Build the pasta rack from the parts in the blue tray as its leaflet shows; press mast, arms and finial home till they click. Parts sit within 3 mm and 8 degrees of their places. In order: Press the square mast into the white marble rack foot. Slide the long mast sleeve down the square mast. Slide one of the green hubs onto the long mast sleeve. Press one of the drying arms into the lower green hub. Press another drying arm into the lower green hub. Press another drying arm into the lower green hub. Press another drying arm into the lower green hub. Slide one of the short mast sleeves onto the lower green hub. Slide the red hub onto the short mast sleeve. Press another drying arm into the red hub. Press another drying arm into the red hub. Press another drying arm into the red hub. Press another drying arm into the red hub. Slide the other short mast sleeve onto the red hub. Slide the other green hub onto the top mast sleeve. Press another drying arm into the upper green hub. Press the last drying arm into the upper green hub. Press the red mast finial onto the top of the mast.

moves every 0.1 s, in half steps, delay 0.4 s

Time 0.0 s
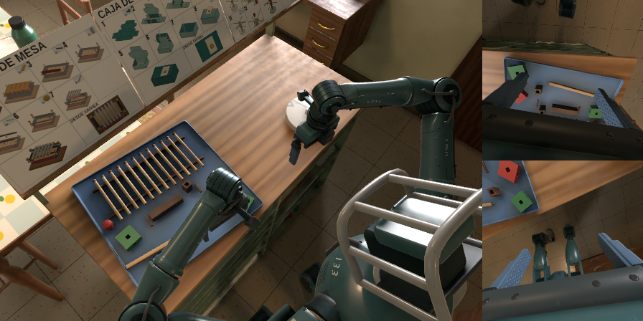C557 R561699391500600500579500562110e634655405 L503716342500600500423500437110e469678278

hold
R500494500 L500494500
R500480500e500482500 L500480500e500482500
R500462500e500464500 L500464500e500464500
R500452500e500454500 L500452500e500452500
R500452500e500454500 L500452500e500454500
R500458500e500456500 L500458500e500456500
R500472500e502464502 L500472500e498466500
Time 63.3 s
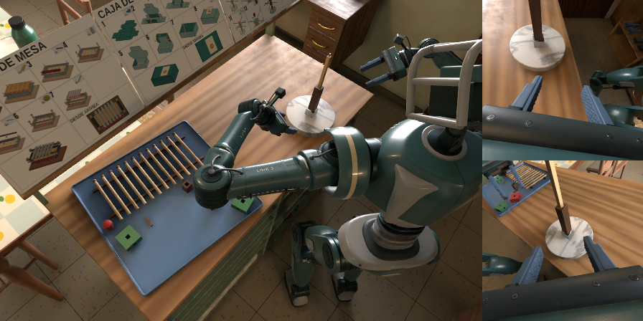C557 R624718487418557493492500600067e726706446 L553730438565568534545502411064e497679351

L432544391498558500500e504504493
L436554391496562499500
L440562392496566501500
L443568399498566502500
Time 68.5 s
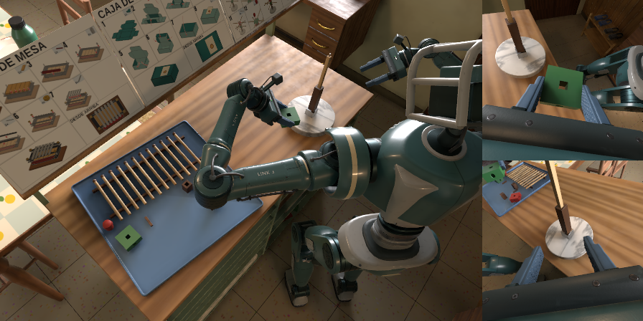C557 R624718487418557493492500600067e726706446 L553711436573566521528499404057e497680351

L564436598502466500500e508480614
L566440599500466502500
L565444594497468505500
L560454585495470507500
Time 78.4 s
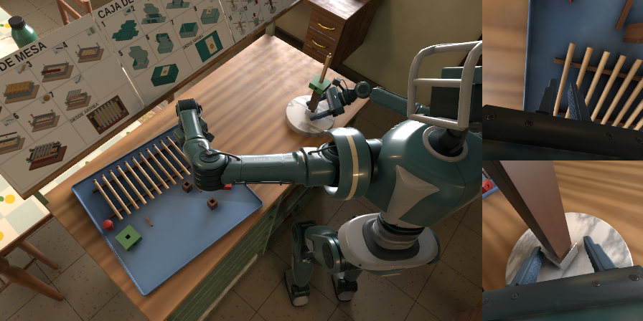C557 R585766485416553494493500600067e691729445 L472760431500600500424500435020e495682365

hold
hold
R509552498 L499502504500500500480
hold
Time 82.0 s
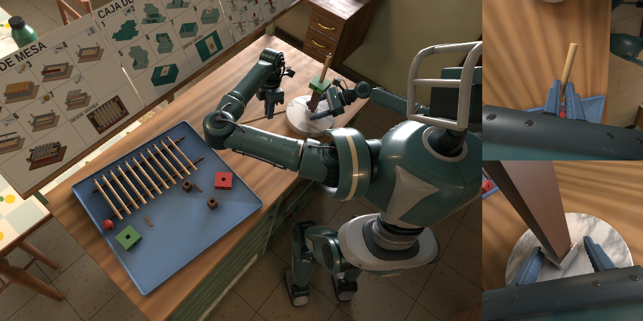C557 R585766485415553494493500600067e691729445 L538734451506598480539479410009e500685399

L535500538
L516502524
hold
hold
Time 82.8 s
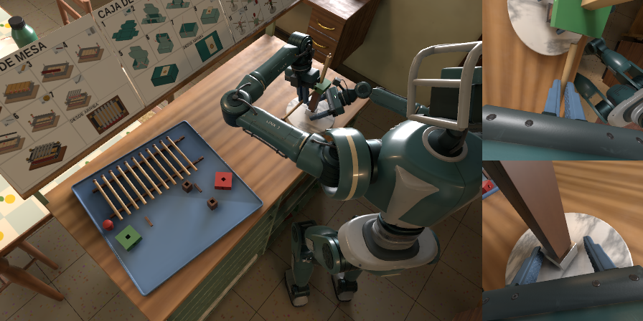C557 R585766485415553494493500600067e691729445 L569727464522596481572471438009e510686417

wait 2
L499504504
hold
L499504504498500500500
L501504506
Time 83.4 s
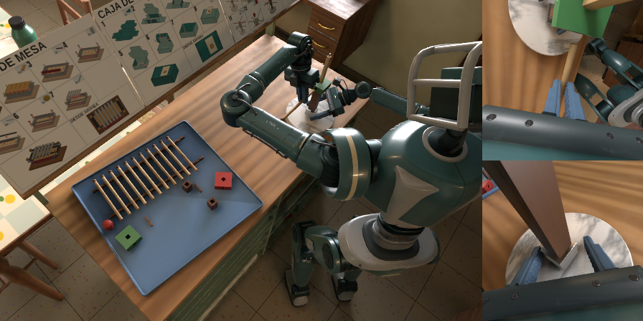C557 R585766485415553494493500600067e691729445 L568727464522596481572471438009e510686417

L504504511
L505504513500498502500
L506504511
L506504511
L506504511
L505502513
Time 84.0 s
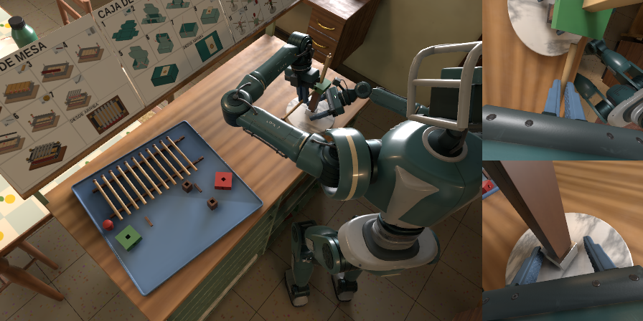C557 R585766485415553494493500600067e691729445 L569727464522595480572470438009e511686418

L505502513
L507502514
L511502516e508494510
L499504504500500498500e500500500
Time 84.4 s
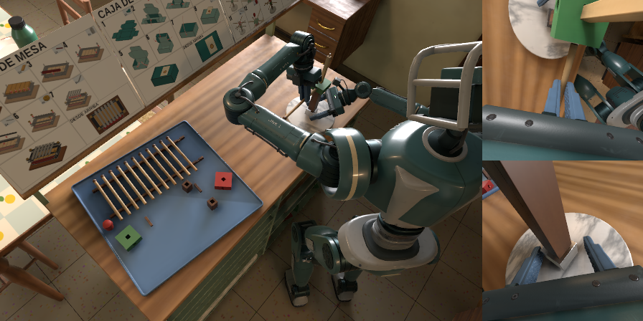C557 R585766485415553494493500600067e691729445 L570727466522596481573471438009e512686420

L499504504
hold
hold
hold
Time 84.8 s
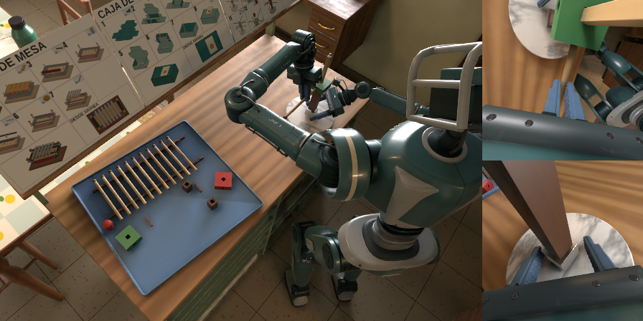C557 R584766485416553494492500600067e691729445 L571727466521596479573471439009e513686421

hold
L506502511
L511502516
L511502516
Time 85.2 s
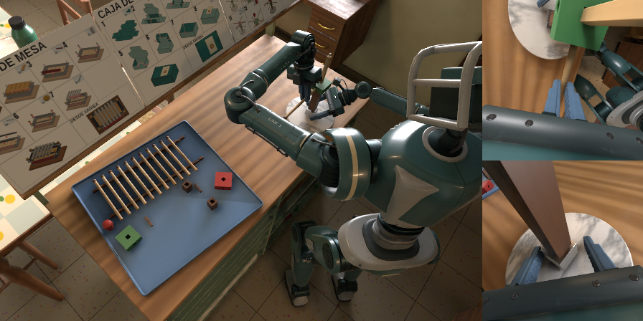C557 R585766485415553494493500600067e691729445 L571728466521596480573471439009e513686421

L509502514503498496500
R511554498 L503502507
L496502501
L496500501
L496502501
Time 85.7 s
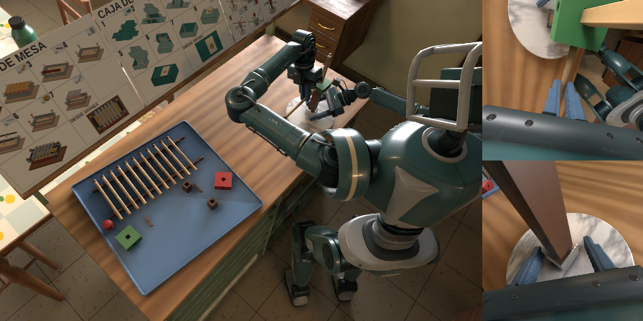C557 R584766485416553494492500600067e691729445 L571728467521596479573471439009e514686422

hold
L497504504
hold
L496502501
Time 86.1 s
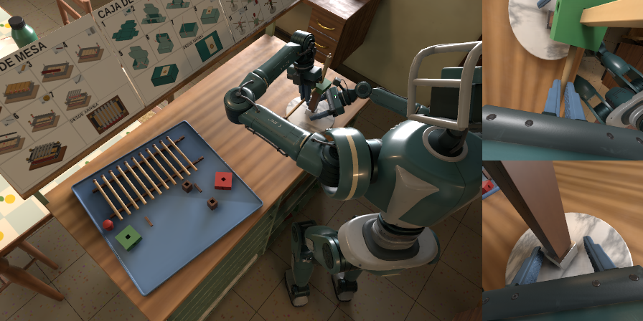C557 R585766485415553494493500600067e691729445 L571727466522596481573471439009e512686420

L494502501
hold
hold
hold
hold
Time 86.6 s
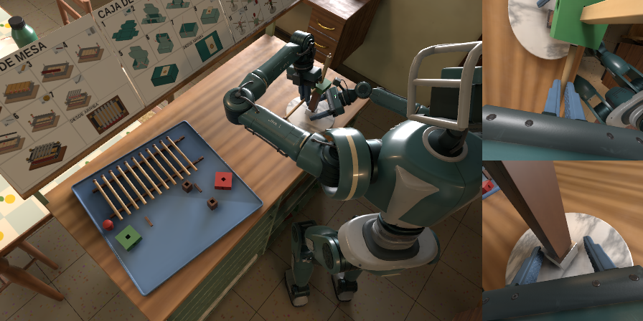C557 R585766485415553494493500600067e691729445 L570727466522596481573471439009e512686420

L497504505498502502500
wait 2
L499502506
L502502509
L504502511
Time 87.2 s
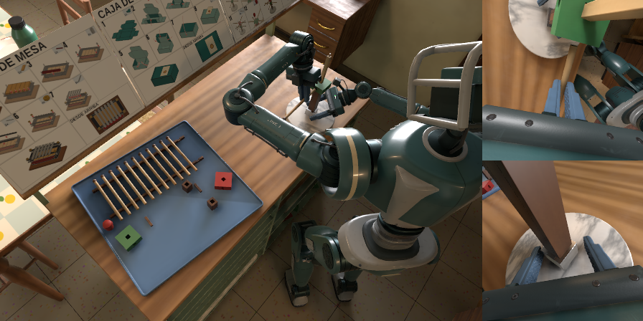C557 R585765485415553494493500600067e691729445 L570727466522596480573471439009e512686420

L505504513
L505504513
L506504511
L504502509
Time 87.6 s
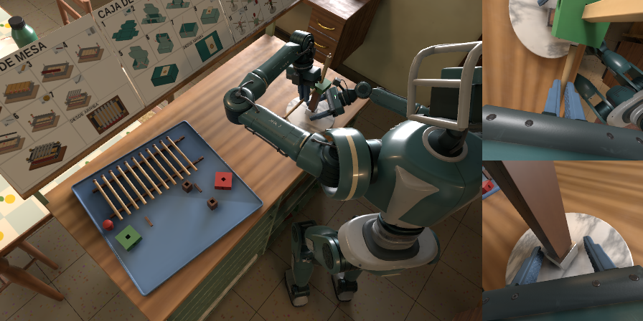C557 R585766485415553494493500600067e691729445 L570727466521596480573471438009e512686420

hold
hold
hold
L499504506
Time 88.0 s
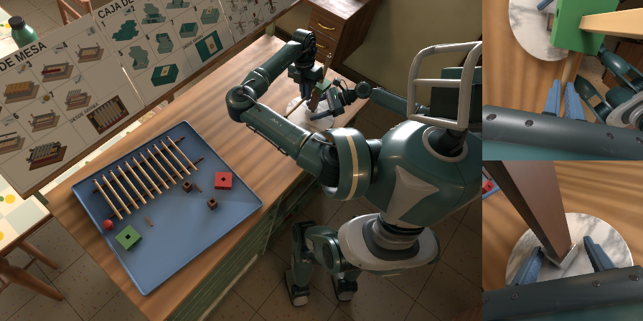C557 R585765485415553494493500600067e691729445 L571727468521596480573471438009e514686422

L500504508
L502504511
L504504511
L504502511
L504502511
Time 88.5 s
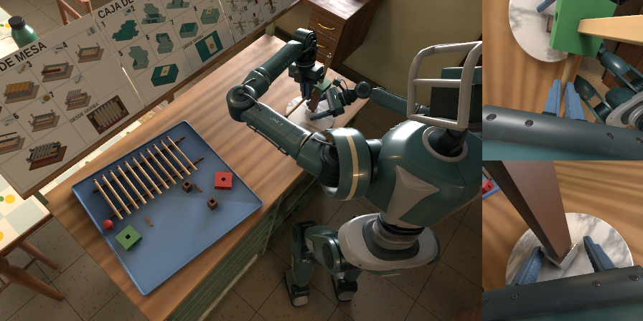C557 R585765485415553494493500600067e691729445 L572727468521596480573471438009e514686422

L506504511
L505504513
L509504516
R509554498 L499504506500500500500
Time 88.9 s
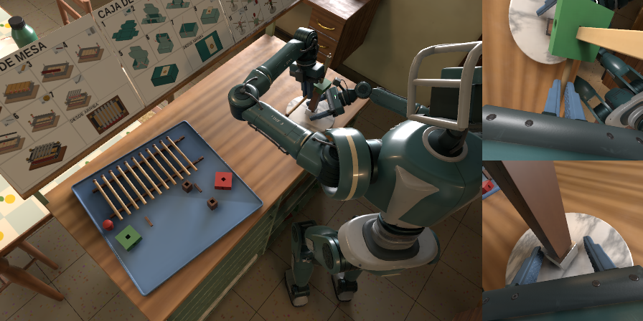C557 R585765485415553494493500600067e691729445 L573727470521596480573471438009e515686424

hold
hold
hold
hold
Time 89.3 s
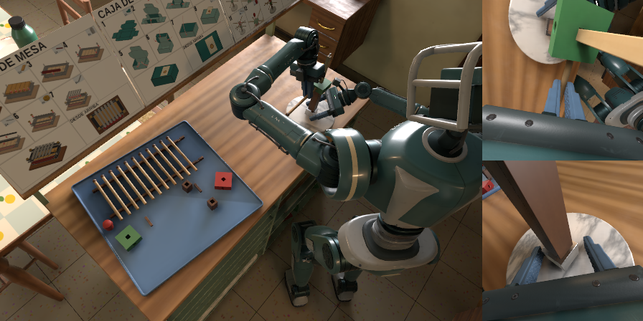C557 R584766485415553494493500600067e691729445 L573727470520595479573470438009e517686425

hold
L506504511500498498500
L509504516
L509504516
hold
L502502509
L496502501
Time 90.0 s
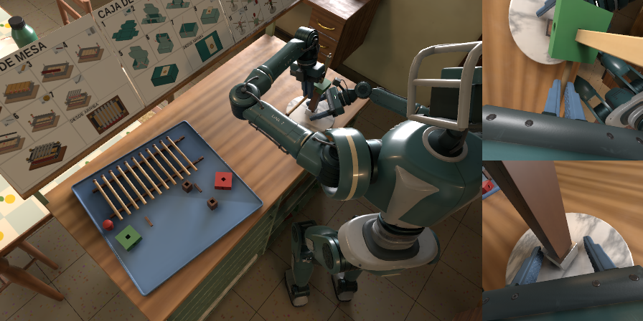C557 R585766485415553494493500600067e691729445 L573727470521596479573471438009e516686425

L496502501
hold
hold
hold
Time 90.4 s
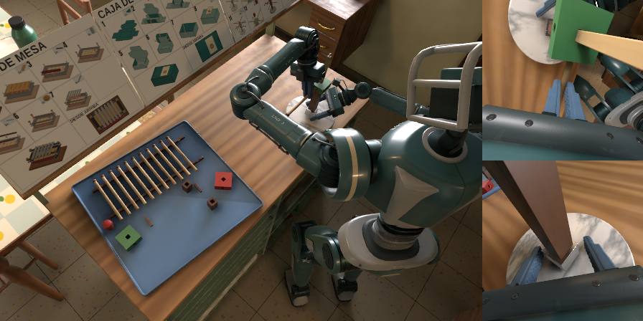C557 R584766485415553494493500600067e691729445 L573727470521595478573470438009e517686425

hold
L497502504500500500513
hold
hold
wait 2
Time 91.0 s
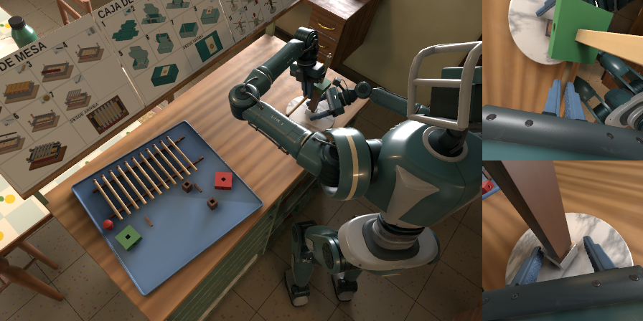C557 R585765485415553494493500600067e691729445 L573727470522596480573470438009e516686424

hold
L489490502
L480478498
L463468491500496500500
L446472483500488500500
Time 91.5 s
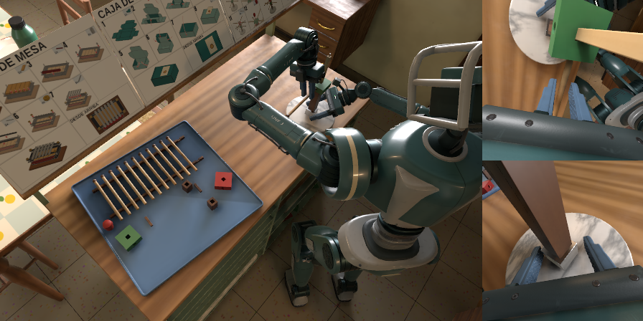C557 R585766485415553494493500600067e691729445 L573727470521596480573471438022e515686424

L426492473502476502500
L411518464503466505500
L400534458503460507500
L394538457502456509500
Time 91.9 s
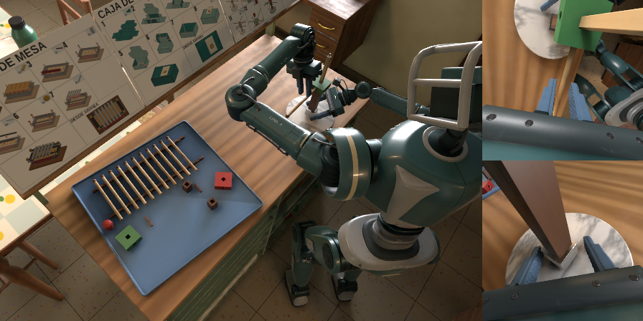C557 R585766485415553494493500600067e691729445 L570723468521596480574471439022e513684421

L391540454502454509500
L391542454502454509500
L389542451502454511500
L389542451500454510500
